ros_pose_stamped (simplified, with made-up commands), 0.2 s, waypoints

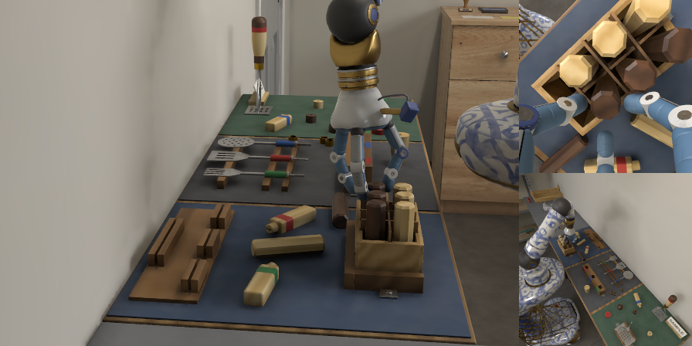R 388 303 108, -13 10 -99, 94 33 -9, 41, tips 0 -29 146, 25 15 146, -24 14 146. Base. Camera 411 1467 512, 11 -94 -32, -99 -12 0
pose: {position: {x: 0.3884, y: 0.3025, z: 0.1084}, orientation: {x: -0.578, y: -0.812, z: -0.002, w: 0.082}}
gripper: {position: 0.0409}
thumb: {thumb_x: 0.0000, thumb_y: -0.0287, thumb_z: 0.1465}
index: {index_x: 0.0248, index_y: 0.0149, index_z: 0.1465}
middle: {middle_x: -0.0239, middle_y: 0.0141, middle_z: 0.1462}
base: {forward: 0.0000, left: 0.0000, turn_left: 0.000}

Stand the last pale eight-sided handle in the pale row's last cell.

pose: {position: {x: 0.3893, y: 0.3022, z: 0.1292}, orientation: {x: -0.579, y: -0.811, z: 0.007, w: 0.083}}
gripper: {position: 0.0330}
thumb: {thumb_x: 0.0000, thumb_y: -0.0247, thumb_z: 0.1454}
index: {index_x: 0.0198, index_y: 0.0109, index_z: 0.1455}
middle: {middle_x: -0.0189, middle_y: 0.0110, middle_z: 0.1452}
base: {forward: -0.0001, left: 0.0001, turn_left: 0.000}
